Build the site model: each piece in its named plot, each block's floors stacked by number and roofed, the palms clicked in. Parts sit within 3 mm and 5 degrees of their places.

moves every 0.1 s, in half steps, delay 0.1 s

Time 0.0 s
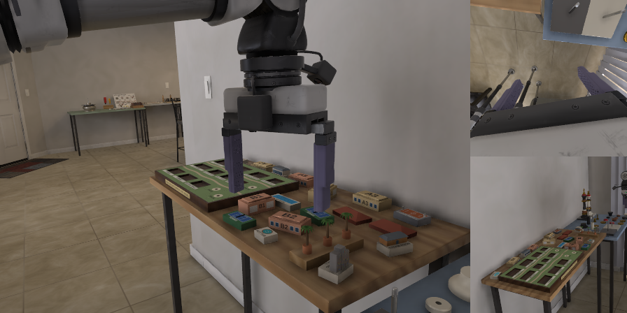C513 R510535348500600501576501435110e429491310

hold
B503502498
B509505495
B518511489
B527516484
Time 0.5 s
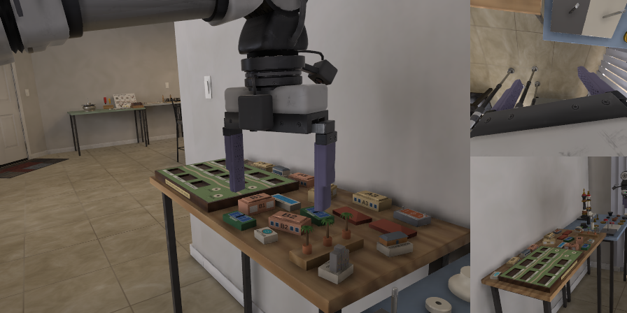C513 R510535349500600501575501434110e429491311

B536521479
B543525474
B549528471
B553530468
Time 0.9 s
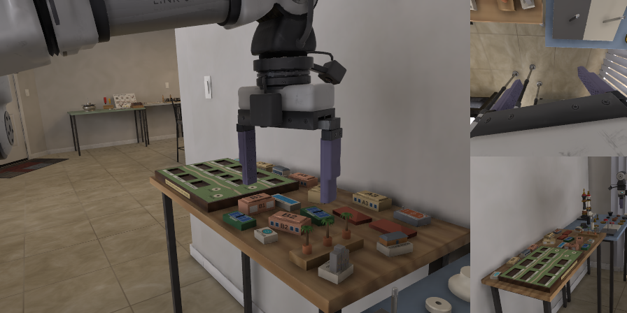C513 R514535356500600501570501429110e430491322

B556531467
B558532466
B558532466
B556532466
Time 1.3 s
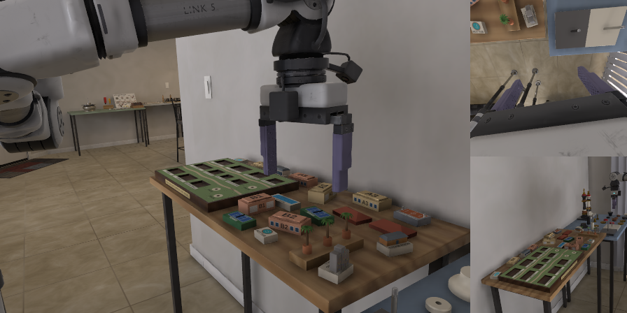C513 R522535366500600501562501422110e435491340

B553530468
B549527471
B543524474
B536521478
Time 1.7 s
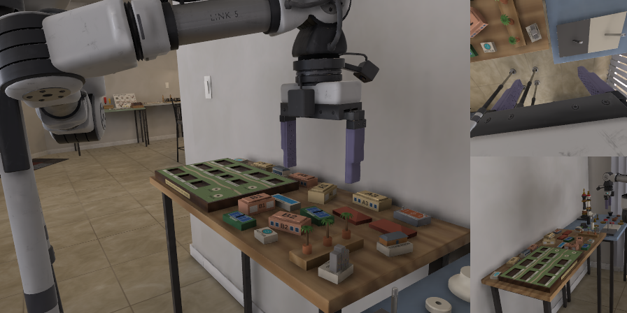C513 R530535374500600501555500416110e440491358

B527516483
B519511489
B510506494
hold
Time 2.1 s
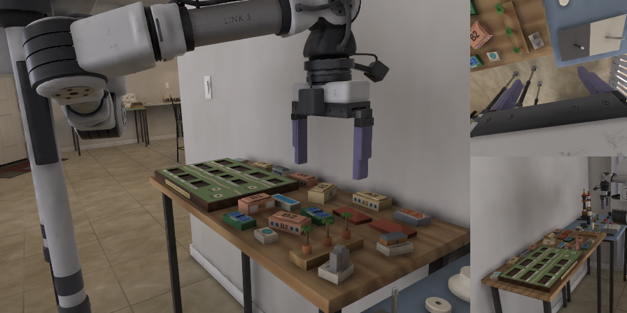C513 R534535378500600501551500414110e444491367

hold
hold
hold
hold
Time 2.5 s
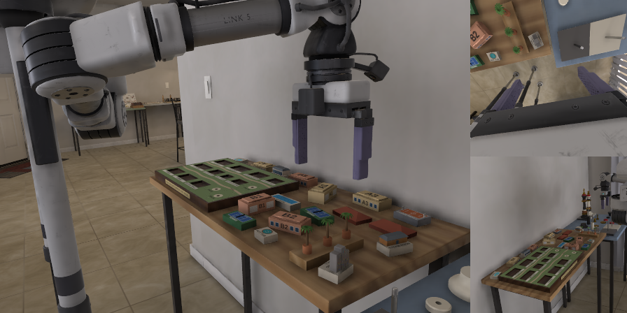C513 R533535377500600501551500414110e444491367

R502504501500500500460
R502512504500498500460
R504530511500494500460
R507548518500492500500
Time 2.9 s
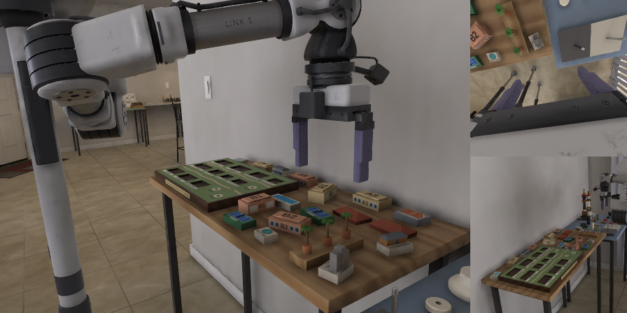C513 R534537378500600501552500414110e445492367

R510560523500490500460
R514564525500490500460e514526498
R514566528500488500470e516526499
R512566527500488500500e516530499
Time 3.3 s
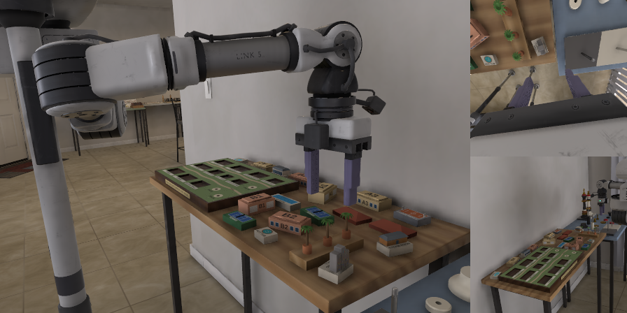C513 R536550383500600501558500418057e447498366

R512566527500488500500e517530500
R514564525500488500500
R510560523500490500500
R507552518500494500500
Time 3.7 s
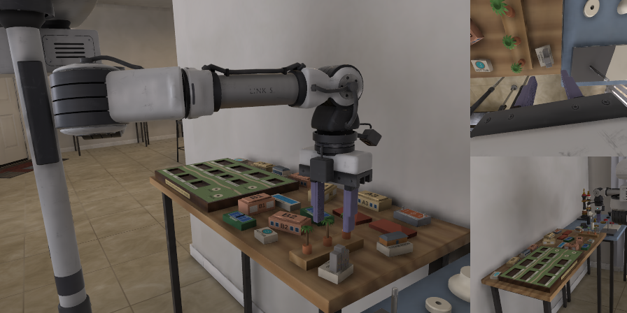C513 R539565389500600501565501424049e451504366

R504536511500496500500
R502518504
hold
hold
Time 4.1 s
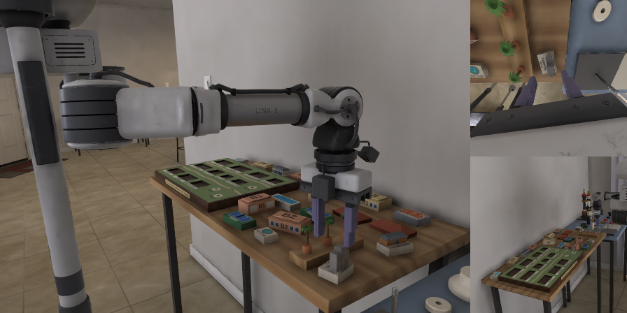C513 R540571391500600501567501426049e453509367

hold
hold
hold
R501500498
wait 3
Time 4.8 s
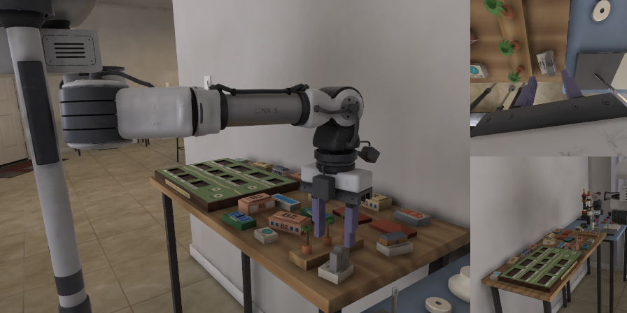C513 R540571391500600500567501426049e453509367

R498504499
R497510498500502500500
R498524499e498508499
R500534500e498512499
R500540500e498518499
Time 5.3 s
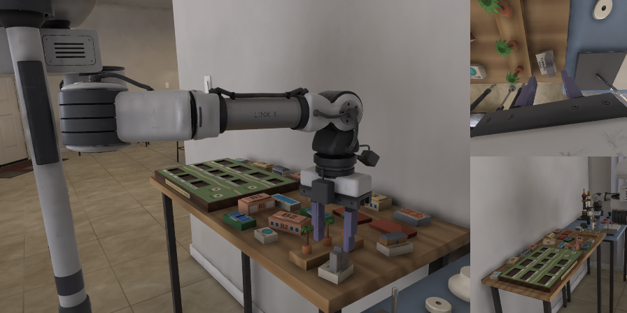C513 R540574390500600500566501425049e453510366

R500544500e501520496
R500542500
R500538500
R500528500
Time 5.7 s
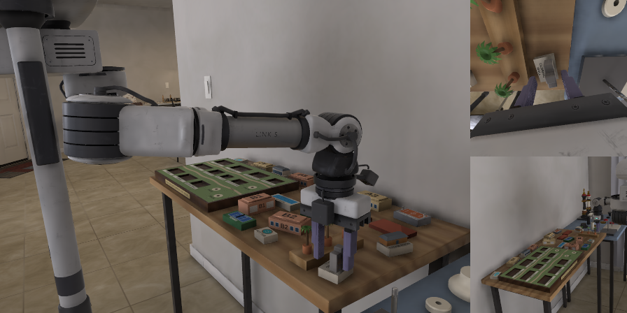C513 R540583390500600500566501425049e453514366

R500514500
R500506500
hold
hold
